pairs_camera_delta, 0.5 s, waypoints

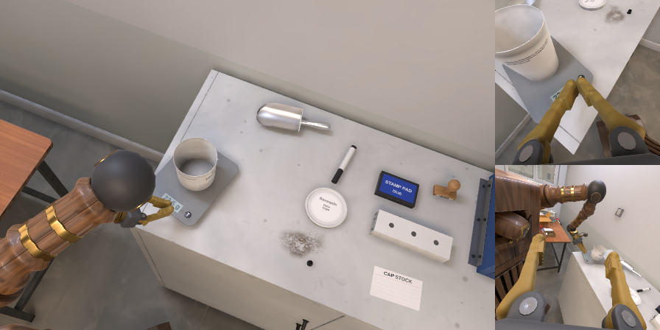R 16 356 599, -67 -66 34, 74 -59 33, 100. L -197 105 1028, 71 9 70, 40 77 -51, 0. Camera 1064, 8 -44 -89

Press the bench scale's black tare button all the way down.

R: position x=+1 y=+0 z=+0 rotation rx=+0.0 ry=+0.0 rz=+0.0 | L: position x=+2 y=+21 z=+2 rotation rx=-0.9 ry=+0.6 rz=+0.7
